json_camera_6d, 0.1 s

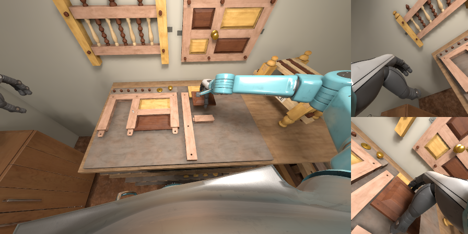R 153 -116 642, -1 47 88, -4 -88 47, 96, tips 16 -24 117, 22 87 128, 3 87 127. L -497 -54 380, -6 40 92, 29 89 -36, 54, tips 15 -12 125, 21 -81 126, 4 -82 125. Base. Head -11 55. Camera 567, 0 -57 -82
{"right": {"position": [0.153, -0.116, 0.642], "rotation": [-0.999, 0.033, -0.028, -0.042, -0.882, 0.469], "gripper": 0.096, "thumb": [0.016, -0.024, 0.117], "index": [0.022, 0.087, 0.128], "middle": [0.003, 0.087, 0.127]}, "left": {"position": [-0.497, -0.054, 0.380], "rotation": [0.956, -0.240, 0.170, 0.288, 0.886, -0.364], "gripper": 0.054, "thumb": [0.015, -0.012, 0.125], "index": [0.021, -0.081, 0.126], "middle": [0.004, -0.082, 0.125]}, "base": [0.000, 0.000, 0.000], "head": [-0.199, 0.961]}

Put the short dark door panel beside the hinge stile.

{"right": {"position": [0.153, -0.120, 0.637], "rotation": [-0.999, 0.033, -0.028, -0.043, -0.882, 0.470], "gripper": 0.081, "thumb": [0.014, -0.020, 0.118], "index": [0.022, 0.070, 0.127], "middle": [0.003, 0.075, 0.124]}, "left": {"position": [-0.497, -0.054, 0.380], "rotation": [0.956, -0.240, 0.170, 0.288, 0.886, -0.365], "gripper": 0.054, "thumb": [0.015, -0.011, 0.125], "index": [0.021, -0.082, 0.126], "middle": [0.004, -0.082, 0.125]}, "base": [0.000, 0.000, 0.000], "head": [-0.196, 0.961]}
